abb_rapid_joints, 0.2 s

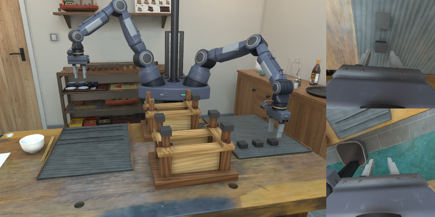R joints 58 6 2 99 -13 59 -51, 248 -552 281, 0 0 -100, -1 -100 0, 40. L joints 39 58 18 60 -39 58 -89, 547 482 75, 0 0 -100, -98 -20 0, 56. Torso joints 567. Base. Camera 1590 -26 562, -94 -3 -34, -3 100 0
T_ROB_R: MoveAbsJ [58.1,5.7,1.8,98.9,-12.6,59.0,-51.1], vmax, fine, tool0;
T_ROB_R: g_MoveTo 40.2;
T_ROB_L: MoveAbsJ [38.7,58.4,17.7,59.7,-38.8,58.5,-89.2], vmax, fine, tool0;
T_ROB_L: g_MoveTo 56.1;
Set_torso [567.4];
Set_base [0.0,0.0,0.0];

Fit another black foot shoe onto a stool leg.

T_ROB_L: MoveAbsJ [38.6,58.8,17.5,59.7,-38.9,57.9,-89.1], vmax, fine, tool0;
Set_base [0.0,0.1,0.0];
